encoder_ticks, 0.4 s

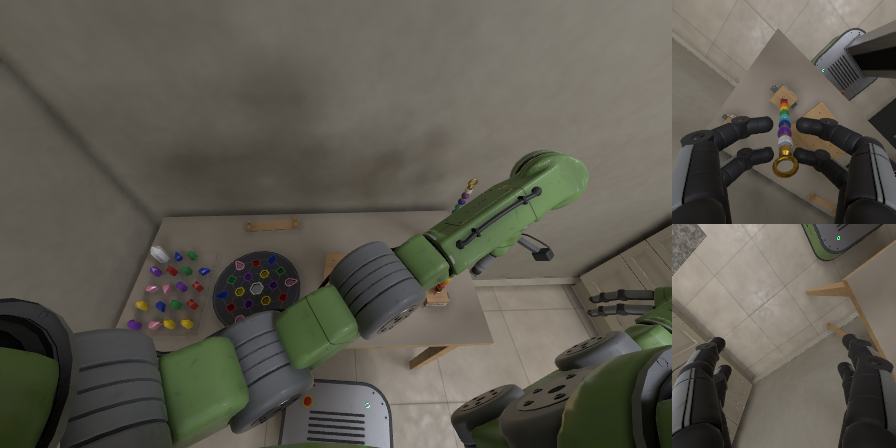R joints 63 4 79 25 127 139 5, 300 -634 219, 0 0 -100, 51 86 0, 126, tips 18 -74 147, 18 74 147, -18 74 147, -18 -74 147. L joints -56 45 47 14 49 -133 60, 411 -295 277, 0 0 -100, -70 71 0, 22, tips 18 19 131, 18 -19 131, -18 -18 130, -18 18 131. Torso joints 776. Base. Camera 106 0 813, 58 4 -81, 6 -100 0
2767,2098,2945,2336,3492,3626,2100,126,18,-74,147,18,74,147,-18,74,147,-18,-74,147,1408,2559,2579,2206,2604,532,2730,22,18,19,131,18,-19,131,-18,-18,130,-18,18,131,776,0,0,2048

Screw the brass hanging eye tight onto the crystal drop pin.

2767,2097,2960,2315,3500,3616,2108,126,18,-74,147,18,74,147,-18,74,147,-18,-74,147,1422,2608,2513,2214,2592,557,3332,22,18,19,131,18,-19,131,-18,-18,131,-18,18,131,775,0,0,2048
